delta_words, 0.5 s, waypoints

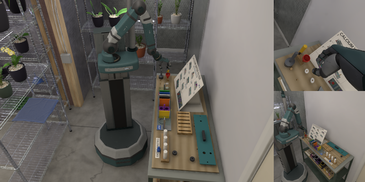R 202 1065 1596, 2 100 1, 97 -3 23, 27, tips 15 26 124, 21 68 125, 4 68 125. Base. Camera 1236, -2 63 77, 100 3 0

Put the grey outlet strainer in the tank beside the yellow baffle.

R near 1 tipaway 0 open 1t500500500i500500500m500500500 B500500600
